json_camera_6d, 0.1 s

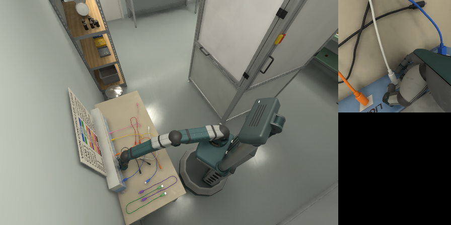R -393 396 1218, -72 2 69, 30 92 27, 17, tips 17 24 106, 17 70 107, 7 43 74. Base. Camera 1283, 1 -54 -84
{"arm": {"position": [-0.393, 0.396, 1.218], "rotation": [0.628, -0.403, 0.666, 0.295, 0.915, 0.275], "gripper": 0.017, "thumb": [0.017, 0.024, 0.106], "index": [0.017, 0.070, 0.107], "middle": [0.007, 0.043, 0.074]}, "base": [0.000, 0.000, 0.000]}

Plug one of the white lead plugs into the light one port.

{"arm": {"position": [-0.392, 0.396, 1.218], "rotation": [0.628, -0.402, 0.666, 0.296, 0.915, 0.274], "gripper": 0.017, "thumb": [0.018, 0.024, 0.106], "index": [0.017, 0.069, 0.107], "middle": [0.007, 0.043, 0.074]}, "base": [0.000, 0.000, 0.000]}
